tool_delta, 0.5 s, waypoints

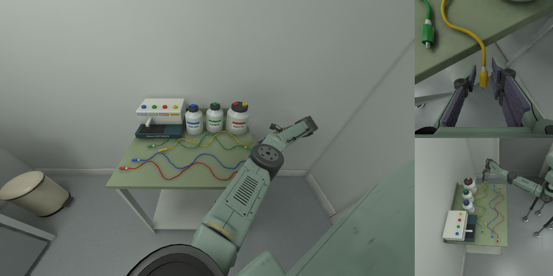R 319 566 582, -52 80 31, 51 0 86, 26. Base. Head -30 41. Camera 556, 0 66 75, 100 0 0

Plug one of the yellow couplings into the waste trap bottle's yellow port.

R500500500500499499474 B500500500
